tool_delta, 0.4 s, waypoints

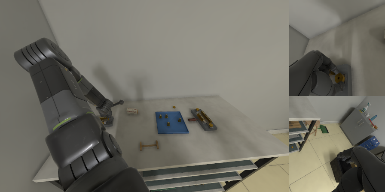R 481 264 -230, 1 100 0, 82 -1 57, 96, tips 15 -12 123, 21 106 124, 4 106 125, -13 107 122, -28 104 102. L -271 530 514, 0 100 0, 54 0 -84, 9, tips 15 -31 124, 15 -64 125, 7 -45 63, -10 -42 56, -22 -42 51. Base. Head 56 32. Camera 576, -1 54 84, 100 2 0

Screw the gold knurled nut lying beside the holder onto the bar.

R499500500501500500500 L500500496500500499499t500499500i500501500m500500500r501500500l501501501 B500500500
